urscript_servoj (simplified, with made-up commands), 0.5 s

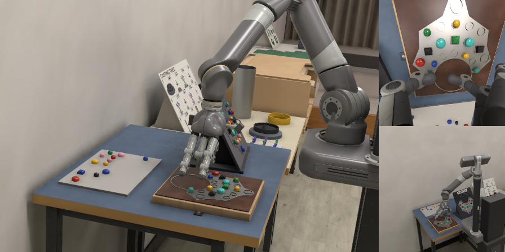R joints 34 32 68 127 -51 50 -40, 434 198 909, 0 10 -99, 7 99 10, 25, tips 0 -25 158, 30 122 160, 0 23 160, -30 117 164. Torso joints 721. Camera 74 1777 1525, 24 -93 -29, -96 -28 8
servoj([0.5924, 0.5634, 1.1872, 2.2207, -0.8897, 0.8696, -0.7036])
rq_move(214)
set_thumb([0.000, -0.025, 0.158])
set_index([0.030, 0.122, 0.160])
set_middle([0.000, 0.023, 0.160])
set_ring([-0.030, 0.117, 0.164])
set_torso([0.721])

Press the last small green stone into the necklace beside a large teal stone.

servoj([0.5670, 0.7072, 1.0621, 1.9331, -0.9478, 1.0309, -0.9865])
rq_move(213)
set_thumb([0.000, -0.026, 0.157])
set_index([0.030, 0.124, 0.158])
set_ring([-0.030, 0.125, 0.157])
